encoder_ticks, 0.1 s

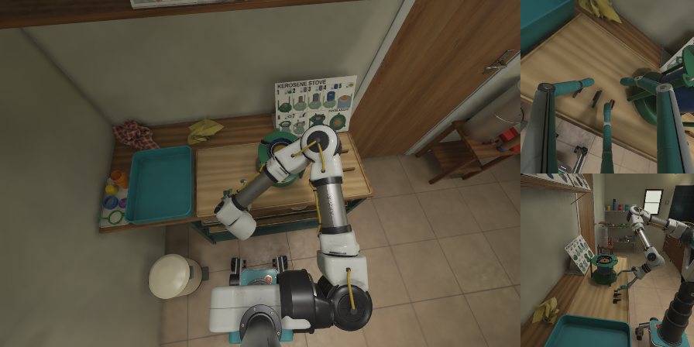R joints 111 1 -116 126 -132 84 36, 460 80 116, 73 10 -68, 14 -99 1, 59, tips 0 -36 199, 31 18 199, -31 18 199. Torso joints 339. Base. Camera 79 -4 1044, 44 -1 -90, -3 -100 0
3312,2063,730,3486,548,3004,2461,59,0,-36,199,31,18,199,-31,18,199,339,0,0,2048

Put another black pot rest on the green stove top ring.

3288,2039,719,3480,525,3037,2505,59,0,-35,199,31,18,199,-31,18,199,340,0,0,2048
